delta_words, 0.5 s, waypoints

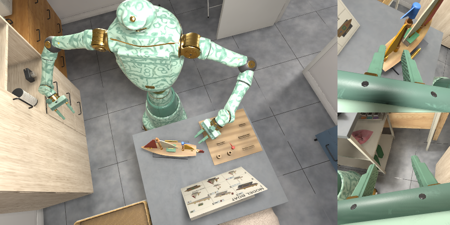R -755 1224 492, 48 61 -63, -80 0 -61, 62. L 89 1167 297, -69 58 -43, -53 0 85, 30. Base. Camera 1414, -7 93 37, 100 7 0

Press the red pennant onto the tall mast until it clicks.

R right 3 up 2 tipaway 0 L right 6 down 3 away 1 ccw 1 B500499499
